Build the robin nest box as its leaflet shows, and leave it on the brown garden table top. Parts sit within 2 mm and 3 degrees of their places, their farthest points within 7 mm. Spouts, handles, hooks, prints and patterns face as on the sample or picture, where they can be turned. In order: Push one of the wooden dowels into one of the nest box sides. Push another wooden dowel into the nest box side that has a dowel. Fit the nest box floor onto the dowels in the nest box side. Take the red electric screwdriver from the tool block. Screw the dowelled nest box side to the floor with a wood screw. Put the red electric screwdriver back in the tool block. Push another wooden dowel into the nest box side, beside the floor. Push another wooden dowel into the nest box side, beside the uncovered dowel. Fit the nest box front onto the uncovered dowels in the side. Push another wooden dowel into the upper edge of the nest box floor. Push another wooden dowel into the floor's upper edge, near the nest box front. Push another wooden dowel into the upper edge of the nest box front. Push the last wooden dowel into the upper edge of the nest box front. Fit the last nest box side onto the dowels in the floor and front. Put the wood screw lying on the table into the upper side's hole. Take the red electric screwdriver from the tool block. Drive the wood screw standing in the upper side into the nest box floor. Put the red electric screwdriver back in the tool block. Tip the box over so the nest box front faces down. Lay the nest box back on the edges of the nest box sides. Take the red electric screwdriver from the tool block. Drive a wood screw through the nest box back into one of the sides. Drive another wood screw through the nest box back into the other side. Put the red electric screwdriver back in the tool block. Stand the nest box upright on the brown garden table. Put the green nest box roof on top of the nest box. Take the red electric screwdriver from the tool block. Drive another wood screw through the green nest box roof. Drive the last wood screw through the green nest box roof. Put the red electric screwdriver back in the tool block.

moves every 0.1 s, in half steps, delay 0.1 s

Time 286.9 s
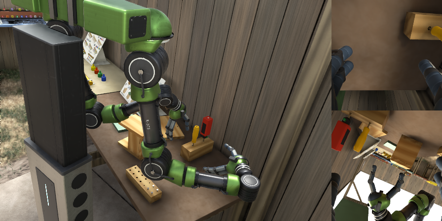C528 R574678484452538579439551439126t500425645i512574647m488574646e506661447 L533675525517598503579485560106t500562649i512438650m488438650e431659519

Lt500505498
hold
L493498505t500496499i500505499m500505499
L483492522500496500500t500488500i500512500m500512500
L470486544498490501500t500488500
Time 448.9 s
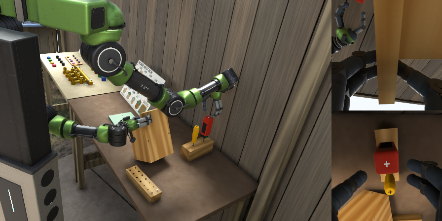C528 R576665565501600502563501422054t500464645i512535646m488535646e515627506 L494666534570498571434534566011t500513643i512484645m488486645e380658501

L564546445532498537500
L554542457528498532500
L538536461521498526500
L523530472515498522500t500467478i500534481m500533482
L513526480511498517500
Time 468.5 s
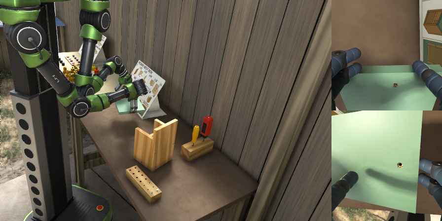C528 R466690614489594532531534411080t500451645i512549647m488549647e410652527 L453694651502600495598499520070t500545645i512457646m488458647e404656570

R512380487504538500500 L565384481498540501500
R514398471503542501500 L573402461498544501500m500500499
R517416457502544499500i500484500 L577420444497546499500
R520438443502544499500 L579440428496546500500t500500501
R521454434504544499500 L581456417496548500500m500499500
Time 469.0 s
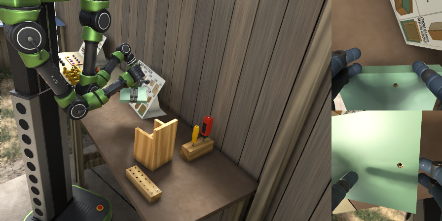C528 R470670607499594533505533406081t500451645i512549647m488549647e407654524 L468674647500600494600500492070t500545645i512457646m488458646e408662590

R523470427504546499500m500483499 L581472406496548500500
R522480420504546499500 L581484395497548499500
R525486415504546499500i500483499m500483499 L579492385497548499500
R524492409504546499500 L580496376497550499500
R527494404504544499500m500482499 L579496368498550501500
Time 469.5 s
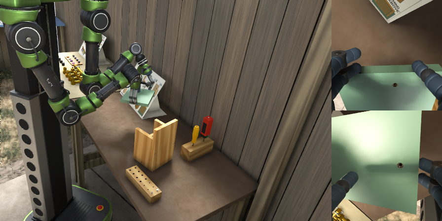C528 R476667591508594533476534409080t500451645i512549647m488549647e401658516 L485670630498600495593500464070t500544646i512457646m488457646e410663598

R529494398504544499500 L576498360496548501500
R529494394501542497500 L571498354496546501500
R530494390501540497500i500483499m500482499 L564498350496542500500m500499500
R527496388501534497500 L557498349497538499500t500500499
R526496387503532497500 L550498347497536499500
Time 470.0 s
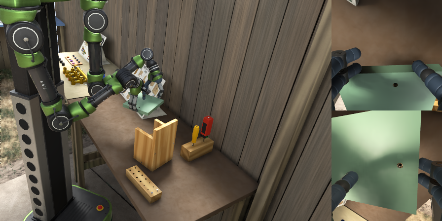C528 R481667572516594530455533417080t500451645i512549647m488549646e395660509 L499670608496600495582500442070t500544646i512457646m488457647e416663603

R524496385503528497500i500482499m500481499 L543500348498532501500
R525496383503526497500 L539500347496530501500
R525500383501522497500 L535504349496528501500
R528506386501520497500 L535508353496526501500
R529514398500516496500 L530516368496522501500
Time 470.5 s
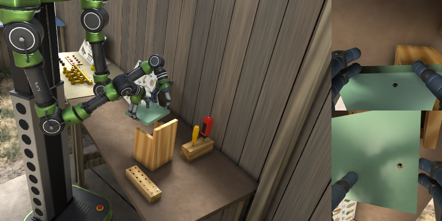C528 R485667549520594527441534427080t500451645i512548647m488549646e390662504 L510671581496600496570500429070t500544645i512457646m488457647e427662602

R529520416500514496500 L526522387496518501500
R527526438m500480499 L520528415498514501500
R525526460 L513530441t500500501
R520520479 L505522464
R513510495503502497500 L496514480
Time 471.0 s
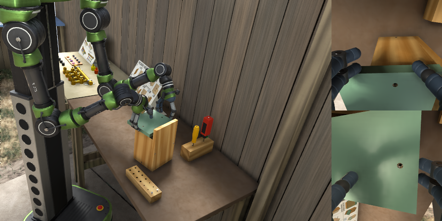C528 R490672535523594524436533431080t500451645i512549647m488549646e388662501 L517675564495600496565500424070t500544645i512457646m488457647e434661598

hold
R506496504
hold
Ri500481499m500479499 Lt500501500
L488500492
R509496505 L492502490496506501500
R510498505499500498500 L493506488
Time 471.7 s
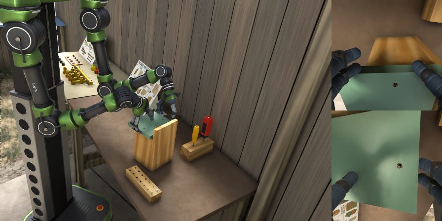C528 R491673533523594525435533432080t500451645i512548647m488549646e388662501 L517677563496600496564500423070t500544646i512457646m488457647e434661598

R510500505 L493510488495506504500
R509502505m500479498 L491510488t500501499
R509502505m500478498 L490510491
R507502506
R503500503 L491504495
